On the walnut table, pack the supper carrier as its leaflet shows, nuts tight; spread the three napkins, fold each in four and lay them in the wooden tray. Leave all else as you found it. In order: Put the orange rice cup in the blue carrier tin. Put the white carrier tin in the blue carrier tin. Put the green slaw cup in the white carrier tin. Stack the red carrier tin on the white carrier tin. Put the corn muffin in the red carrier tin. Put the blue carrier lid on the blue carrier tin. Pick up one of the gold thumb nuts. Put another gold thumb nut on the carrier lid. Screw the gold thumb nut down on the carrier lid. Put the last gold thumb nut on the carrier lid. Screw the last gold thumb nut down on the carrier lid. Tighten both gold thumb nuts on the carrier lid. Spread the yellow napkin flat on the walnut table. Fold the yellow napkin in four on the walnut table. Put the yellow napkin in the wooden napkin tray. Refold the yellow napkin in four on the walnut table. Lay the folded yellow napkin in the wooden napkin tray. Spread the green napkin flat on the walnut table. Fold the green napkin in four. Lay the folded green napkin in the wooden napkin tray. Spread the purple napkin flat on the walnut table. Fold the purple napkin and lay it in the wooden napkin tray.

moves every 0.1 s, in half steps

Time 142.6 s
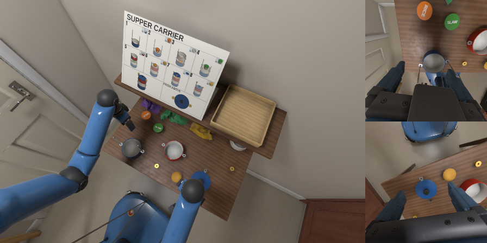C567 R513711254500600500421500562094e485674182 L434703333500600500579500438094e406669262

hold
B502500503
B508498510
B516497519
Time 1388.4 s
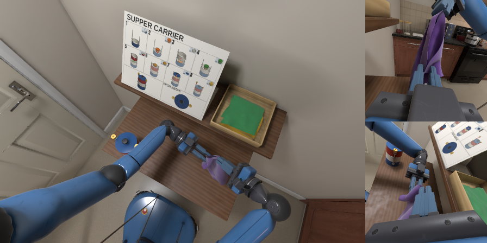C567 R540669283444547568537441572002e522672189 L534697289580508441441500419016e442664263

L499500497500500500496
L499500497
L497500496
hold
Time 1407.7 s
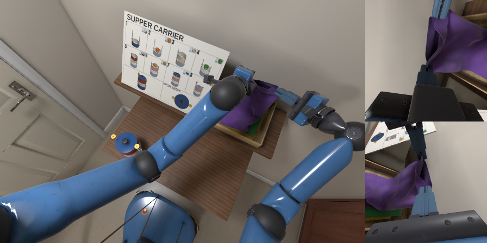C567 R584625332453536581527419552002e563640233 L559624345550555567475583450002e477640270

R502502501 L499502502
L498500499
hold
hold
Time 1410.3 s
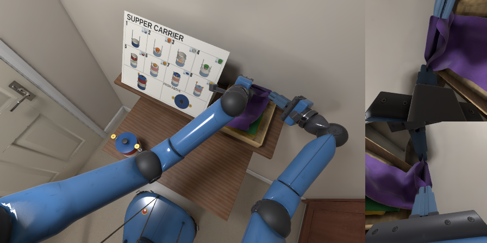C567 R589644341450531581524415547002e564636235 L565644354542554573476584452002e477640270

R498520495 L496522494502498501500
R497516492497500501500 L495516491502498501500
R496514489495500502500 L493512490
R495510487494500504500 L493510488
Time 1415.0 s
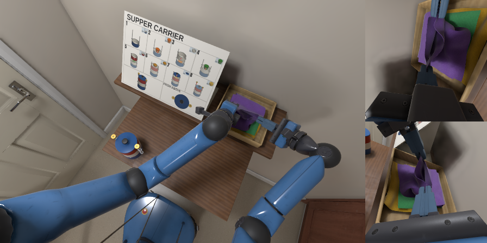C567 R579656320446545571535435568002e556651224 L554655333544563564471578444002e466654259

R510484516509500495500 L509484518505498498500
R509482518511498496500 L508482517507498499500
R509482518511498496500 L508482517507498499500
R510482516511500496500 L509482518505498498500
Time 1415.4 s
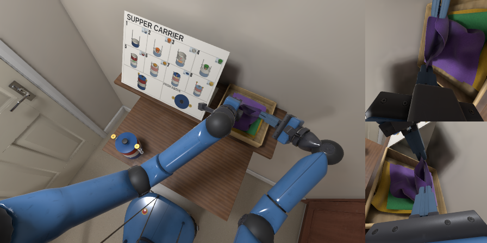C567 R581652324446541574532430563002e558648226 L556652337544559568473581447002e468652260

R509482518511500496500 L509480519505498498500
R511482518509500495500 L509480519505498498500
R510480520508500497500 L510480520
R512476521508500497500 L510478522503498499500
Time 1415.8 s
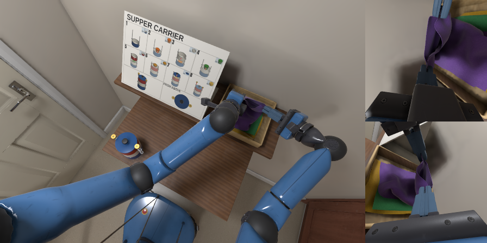C567 R583648329447537576530424558002e560645228 L559647341544556570475583450002e471649263

R512478521506500496500 L510478522
R512478521507500494500 L510476522
R512478521507502494500 L510478522502500501500
R512476521506502496500 L510476522
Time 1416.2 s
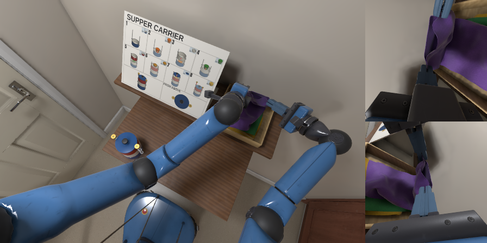C567 R585644333448535578528421554002e562641231 L561643346544555571475583450002e474645266

R511476518506500496500 L510476520502498501500
R511476518506500496500 L509476518
R510476516505502498500 L508476517
R507474512505502498500 L505476513
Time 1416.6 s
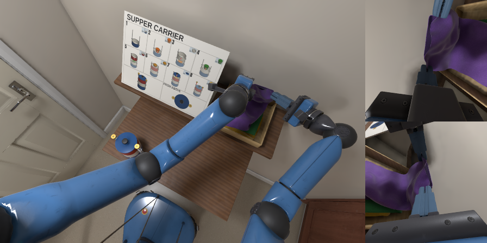C567 R588638338449533580526418550002e564637234 L563638351543555571475583451002e477640269

R505476509 L504474511501500498500
R504474506501500498500 L503476508
R505474504501500498500 L502474505
R505474504 L502472505
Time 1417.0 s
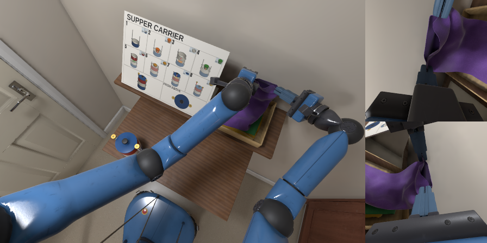C567 R589633340450532580525417549002e566634236 L564632352544554571476584451002e479636271

R505474504503502499500 L502474505503500499500
R504474506 L501474507
R504474506 L501474507
R505474504501500498500 L501474507500500500500
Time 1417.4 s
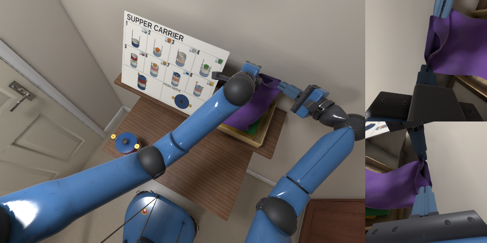C567 R590628341450531581525416548002e567631238 L565627354544553572476584452002e481634273

R503474504 L502476505
R503478504501502498500 L502478505
R503482504 L500482504501500498500
R504486502 L501486503
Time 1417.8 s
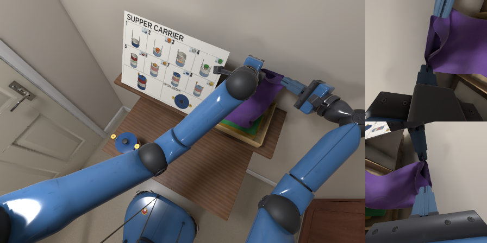C567 R590623342451531581525415547002e567629239 L566622355545553572476585452002e482631274

R502490501 L500490500
hold
hold
hold
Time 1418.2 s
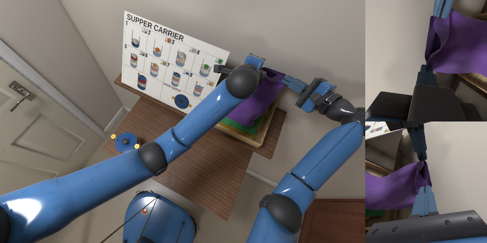C567 R591622343451531581525415547002e568628239 L566621355545553572476585452002e482630274

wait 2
R500496496501500498500 L496494498
R497490492 L495490496500502500500
R494480489503502499500 L493482490501502498500
R492472483503502499500 L490474484503502499500
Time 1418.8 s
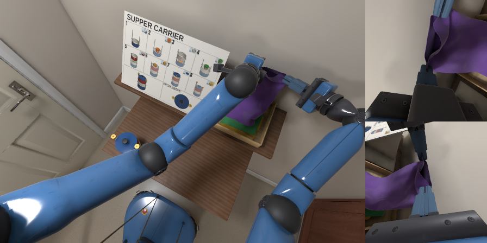C567 R590620341452531582524415546002e567629238 L565619354546552571476585453002e482631274

R490468478504502497500 L488466479504502497500
R489464477 L488462479504502497500
R489462477504500497500 L488462479504502497500
R489460477504500497500 L486462478504502497500
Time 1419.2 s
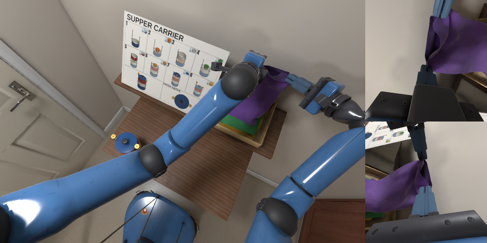C567 R588612337453530583523413544002e567632237 L563611350549550572477587456002e482632273

R489462477504502497500 L486462478502502496500
R489462477504502497500 L488462479502502496500
R489462477504502497500 L488462479504502497500
R490464475 L486464478504502497500
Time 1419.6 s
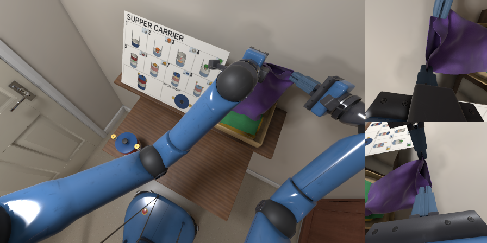C567 R585605333454529584522412542002e567633236 L561604345551547572479588457002e482632272

R489466473504500497500 L485466475504502497500
R485468471504500497500 L484470473504502497500
R484474468503502499500 L484474468
R486478465503502499500 L482478467504500497500
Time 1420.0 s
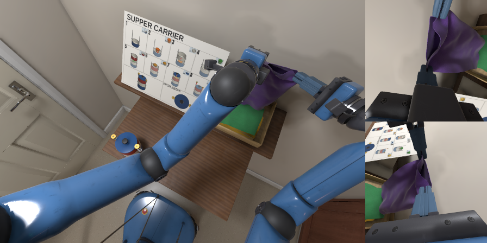C567 R582597326456528585521411540002e567635234 L557597339554545572480589460002e483633270

R484480464504500497500 L481480465504502497500
R482480463 L481480465
R482480463503500499500 L481480465503502499500
R482484463503500499500 L481484465504502497500
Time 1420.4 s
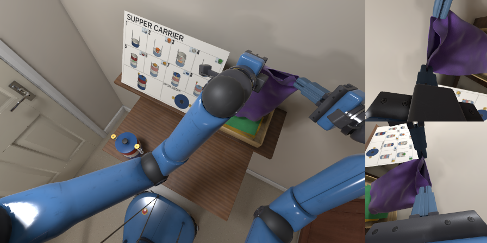C567 R578593318456526586519409538002e566638231 L553592331556542572480590462002e483635268

R484486464503500499500 L483486466
R484488464503500499500 L483488466501500498500
R484494464 L483494466
R484500464 L482500467
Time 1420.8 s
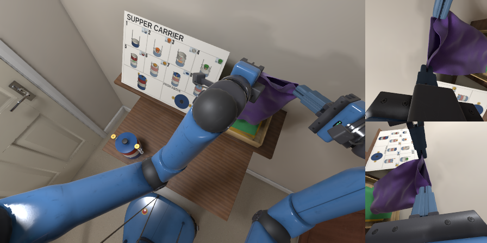C567 R575591311456525586519409536002e566641228 L550590324557540572482591463002e483637264

R484500464 L480500467
R481502465 L481500465
R481502465 L481502465
R484502464 L483502466
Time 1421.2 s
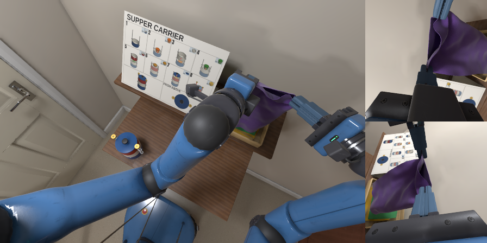C567 R571591303456525586519409536002e564645225 L546591316557540572482591463002e483640260

R484502464 L482502467
R483502466 L482502467
R485504466 L482504467
R486506469 L483506470
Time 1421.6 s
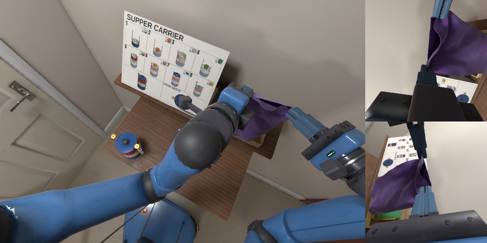C567 R567592295456525586519409536002e563648221 L542592308557540571482591463002e482642256

R488514474 L487512476
R490520480 L491520482499500502500
R493526486497500501500 L493526486497500501500
R496530489 L494530489497500501500
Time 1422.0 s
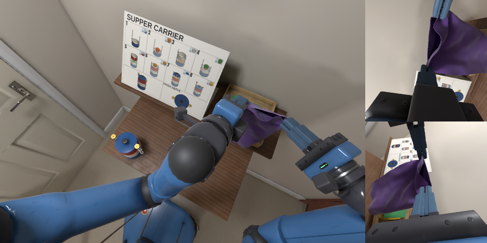C567 R565595291456525586519409536002e561652217 L540595304557541571481591463002e480646253

R497532492497500501500 L494532493497500501500
R497532492496500503500 L496530494497498501500
R497532492 L496532494496498503500
R497532492497500501500 L496532494
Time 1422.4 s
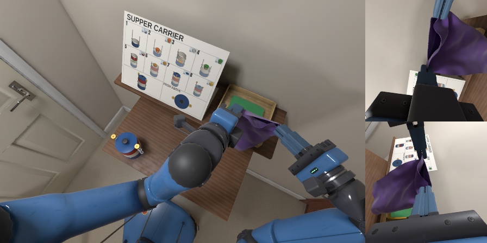C567 R564603289456527586520410539002e557656214 L539603302556544570480590460002e476650250

R500530496496500500500 L497530496497500501500
R503528504496500500500 L501526503497500501500
R507524512497500501500 L506524511
R509522518497500501500 L509522519497500501500
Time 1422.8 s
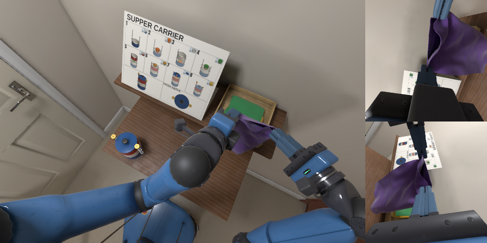C567 R565610290455528585521411541002e554658212 L540609303556545570480589459002e472653250

R512520521497500501500 L511520523496500503500
R515518525497502501500 L512520526496500503500
R515518525497502501500 L512518526497500501500
R513518524496500503500 L512518526497500501500
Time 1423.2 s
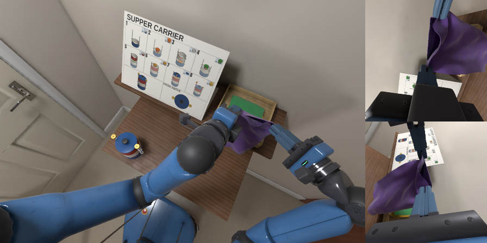C567 R568614295455530584522412543002e554658213 L543613308555548568478587457002e471653252

R514518526 L512518526
R514516526497502501500 L513516528497500501500
R516514527497502501500 L513514528
R517512530497500501500 L515512529499500502500
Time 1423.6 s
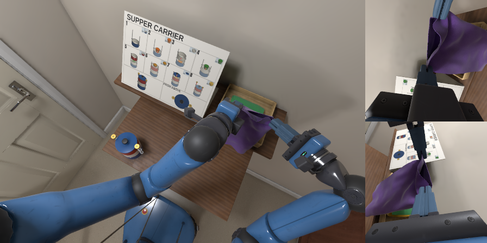C567 R570618300454531584523414545002e554656216 L545617313555550567477586455002e471652255

R515512529497500501500 L514510531499498502500
R516510527497502501500 L515510529499498502500
R516510527497502501500 L515510529
R517510530497500501500 L514510531497500501500
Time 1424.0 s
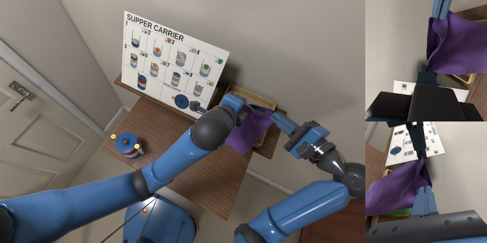C567 R574620307454532583524415546002e556654219 L549620320554551567476586454002e472651258

R517510530497500501500 L514508531
R517510530 L514508531499498502500
R516508527497502501500 L515508529
R514508526 L514506526499498502500
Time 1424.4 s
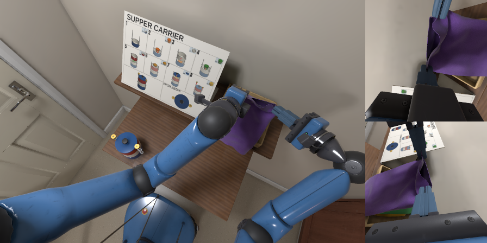C567 R577623314453533582525416548002e558651222 L552622327553552567476585453002e473648261

R514506526497500501500 L514504526
R515506525 L513504528
R515504525 L513504528499498502500
R514504526499500502500 L511504527
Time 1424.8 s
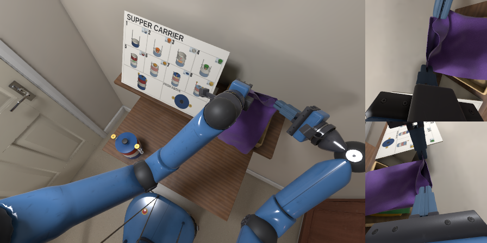C567 R581624321453534581525417549002e560647226 L556624334551554567475584452002e475645264

R514506526 L512506526499498502500
R514506526 L514504526
R515504525497500501500 L512504526499498502500
R515502525 L512504526
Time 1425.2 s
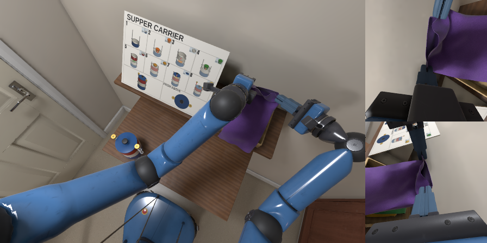C567 R584626327452534581526418550002e562643229 L559625340550555567475583451002e477642267

R512504521 L511502523
R509504518 L507502519499500502500
R507502512 L505500513
R506500507 L504500506
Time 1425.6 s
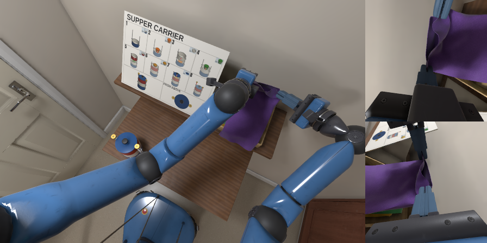C567 R586627331452534581526418551002e564640232 L561626344549556567474583450002e478639269

L499500502500498500500
L498500499
hold
hold
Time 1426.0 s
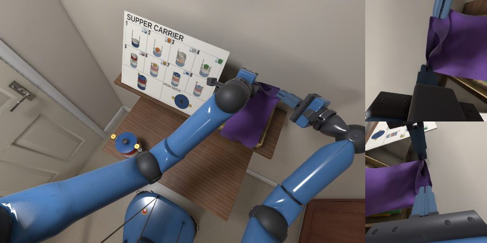C567 R586627332452534581526418551002e564640232 L562626344549556567475583450002e478639269

hold
hold
hold
hold
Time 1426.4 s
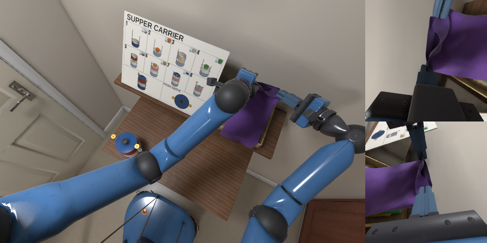C567 R586627332452534581526418551002e564640232 L562626344549556567475583450002e478639269

hold
hold
hold
hold
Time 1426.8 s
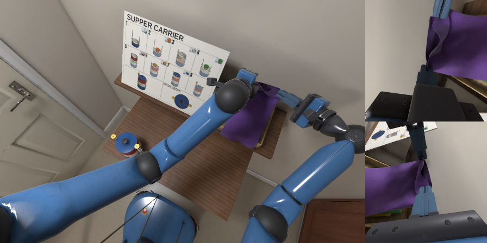C567 R586627332452534581526418551002e564640232 L562626344549556567475583450002e478639269

hold
R500498500 L499498502
R501498503 L500498504
R501498507 L501498507
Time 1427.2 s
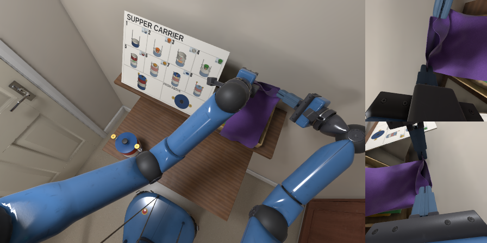C567 R586627332452534581526418551002e564639232 L562626345549556567475583450002e478639270

R502500510 L500500509
R503500512 L500500513502498501500
R502500514502498501500 L501498516
R504498515 L501498516502498501500
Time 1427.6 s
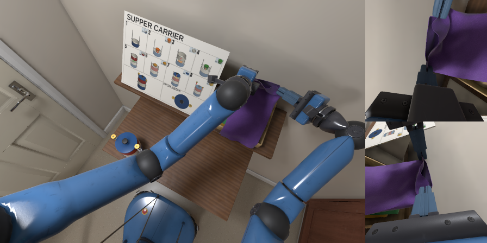C567 R587627335451534581526418550002e564637234 L562626348548555568475583450002e479638271

R504500515 L501500516
R502500514501502498500 L502500514502498501500
R502498514 L502500514
R505498513503500499500 L502498514500498500500
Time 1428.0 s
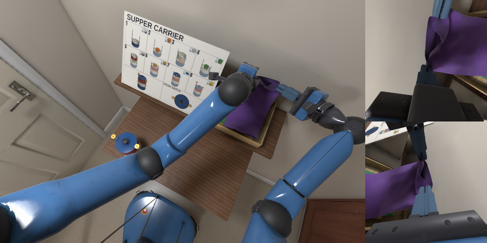C567 R587627338452533581526417550002e565635236 L563626351547555569475583451002e479636272

R505498513 L502498514500498500500
R504500515 L501498516502498501500
R504500515 L501500516502498501500
R503500512500500500500 L500500513502498501500
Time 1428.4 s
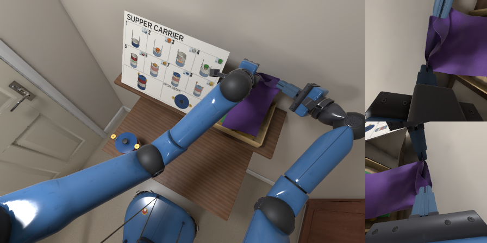C567 R588627342451532581525417549002e566632238 L564626355546555570475584451002e480634274

R502500510 L499500511
R501498507501500498500 L499498506
L500498504500498500500
R500498500 L499498502
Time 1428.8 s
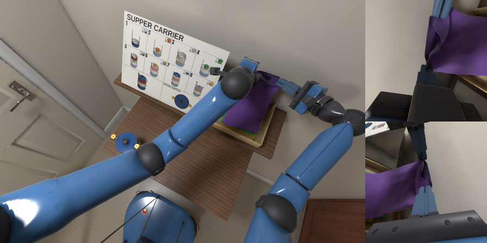C567 R589627344451532581525416549002e566630239 L564626356545555570475584451002e480633275

hold
hold
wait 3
R501502498 L500502500
R501506498502500501500 L500506500
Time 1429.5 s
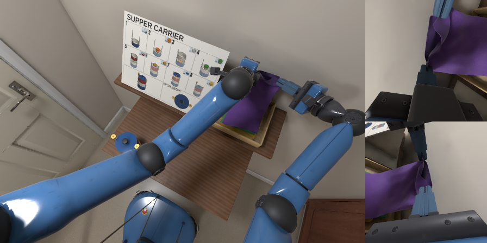C567 R589627344451533581525416549002e566630239 L564627357545555571475584451002e480633275

R503510499 L500510500
R503514499 L501514498
R504516497 L501516498499500502500
R504520497501500498500 L503518499
